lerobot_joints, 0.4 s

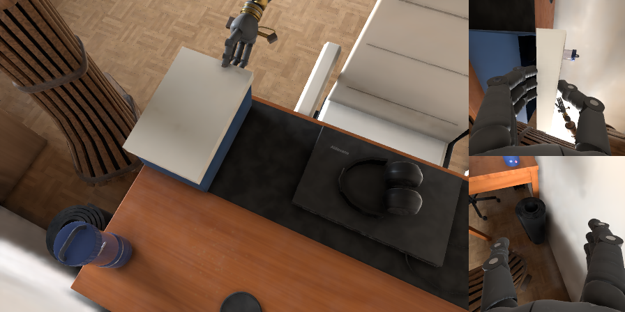R joints -66 45 130 -21 -10 128, 256 -277 147, 71 32 -63, 47 -88 9, 126, tips 0 -75 145, 23 74 147, 0 74 147, -23 74 147. L joints -44 64 62 -4 75 -140, 286 570 164, 67 -68 -30, 18 -23 95, 30, tips 0 25 144, 23 -23 146, 0 -23 146, -23 -22 146. Torso joints 852. Camera 827 432 891, -36 8 -93, 34 94 -5
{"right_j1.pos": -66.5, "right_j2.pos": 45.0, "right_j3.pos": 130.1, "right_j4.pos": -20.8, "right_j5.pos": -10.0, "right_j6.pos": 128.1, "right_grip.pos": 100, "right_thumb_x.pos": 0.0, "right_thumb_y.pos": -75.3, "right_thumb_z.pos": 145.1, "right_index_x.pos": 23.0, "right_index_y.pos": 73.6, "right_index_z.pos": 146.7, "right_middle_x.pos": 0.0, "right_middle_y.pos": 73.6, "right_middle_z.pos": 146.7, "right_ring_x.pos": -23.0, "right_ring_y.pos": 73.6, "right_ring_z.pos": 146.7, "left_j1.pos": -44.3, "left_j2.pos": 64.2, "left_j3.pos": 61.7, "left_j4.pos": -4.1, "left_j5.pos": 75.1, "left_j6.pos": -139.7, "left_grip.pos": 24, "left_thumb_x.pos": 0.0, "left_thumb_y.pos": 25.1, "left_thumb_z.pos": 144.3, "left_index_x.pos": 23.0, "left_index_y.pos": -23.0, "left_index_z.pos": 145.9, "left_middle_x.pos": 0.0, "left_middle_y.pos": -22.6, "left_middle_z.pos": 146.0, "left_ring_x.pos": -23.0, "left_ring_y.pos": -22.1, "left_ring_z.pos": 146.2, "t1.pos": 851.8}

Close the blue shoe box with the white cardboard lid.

{"right_j1.pos": -66.5, "right_j2.pos": 45.0, "right_j3.pos": 130.1, "right_j4.pos": -20.8, "right_j5.pos": -10.0, "right_j6.pos": 128.1, "right_grip.pos": 100, "right_thumb_x.pos": 0.0, "right_thumb_y.pos": -75.3, "right_thumb_z.pos": 145.1, "right_index_x.pos": 23.0, "right_index_y.pos": 73.6, "right_index_z.pos": 146.8, "right_middle_x.pos": 0.0, "right_middle_y.pos": 73.6, "right_middle_z.pos": 146.8, "right_ring_x.pos": -23.0, "right_ring_y.pos": 73.6, "right_ring_z.pos": 146.8, "left_j1.pos": -46.1, "left_j2.pos": 65.4, "left_j3.pos": 63.4, "left_j4.pos": -3.9, "left_j5.pos": 72.0, "left_j6.pos": -140.2, "left_grip.pos": 12, "left_thumb_x.pos": 0.0, "left_thumb_y.pos": 2.2, "left_thumb_z.pos": 135.3, "left_index_x.pos": 23.0, "left_index_y.pos": -12.3, "left_index_z.pos": 142.9, "left_middle_x.pos": 0.0, "left_middle_y.pos": -11.8, "left_middle_z.pos": 142.8, "left_ring_x.pos": -23.0, "left_ring_y.pos": -9.5, "left_ring_z.pos": 142.5, "t1.pos": 851.8}
